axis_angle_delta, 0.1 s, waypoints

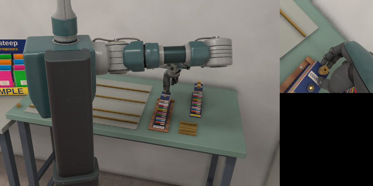R 370 -486 79, 0 0 -100, 97 -25 0, 26, tips 15 26 124, 24 67 125, 6 67 125, -10 40 66, -21 39 59. Base. Camera -854 7 768, 84 -24 -48, -25 -97 4

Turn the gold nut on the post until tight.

position: 0.2 -0.1 -0.1; rotation: 0.04 -0.13 0.99 2.1; gripper: 2.6; thumb: 0.1 -0.1 0.0; index: 0.0 0.0 0.0; middle: 0.0 -0.1 0.0; ring: 0.0 0.0 0.0; little: 0.0 0.0 0.0
base: 0.0 -0.1 0.0
